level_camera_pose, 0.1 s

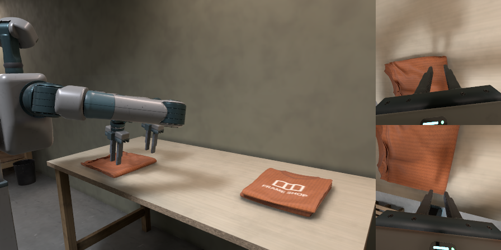R -369 417 1273, -17 98 14, 76 22 -62, 36. L -223 417 1453, -17 98 13, 76 22 -61, 36. Base. Camera 503, -1 19 98, 100 3 0
R408604568483598514576522438036 L444604613483598513576522439036 B500500500

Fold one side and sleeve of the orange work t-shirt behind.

R413607564482597515575524439036 L449607610481597515576524439036
